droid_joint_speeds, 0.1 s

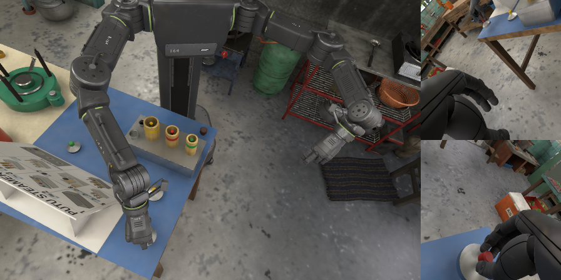R joints 92 26 -113 50 86 -41 33, 731 -228 68, 0 0 -100, 100 0 0, 10, tips 13 27 104, 20 50 105, 5 50 105, -8 34 51, -18 33 46. L joints 94 52 -93 63 123 -70 -60, 605 320 152, 0 0 -100, -42 91 0, 32, tips 13 -17 105, 20 -62 105, 5 -62 105, -8 -34 56, -18 -33 50. Torso joints 636. Base. Camera 869 -176 805, -48 23 -84, 22 97 14

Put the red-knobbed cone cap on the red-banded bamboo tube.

[0.01, 0.00, -0.02, 0.00, 0.01, 0.01, 0.00, 1.00, 0.000, 0.000, 0.000, 0.000, 0.000, 0.000, 0.000, 0.000, 0.000, 0.000, 0.000, 0.000, 0.000, 0.000, 0.000, 0.00, 0.00, 0.00, 0.00, 0.00, 0.00, 0.00, 0.60, 0.000, 0.000, 0.000, 0.000, 0.000, 0.000, 0.000, 0.000, 0.000, 0.000, 0.000, 0.000, 0.000, 0.000, 0.000, 0.000, 0.000, 0.000, 0.00]
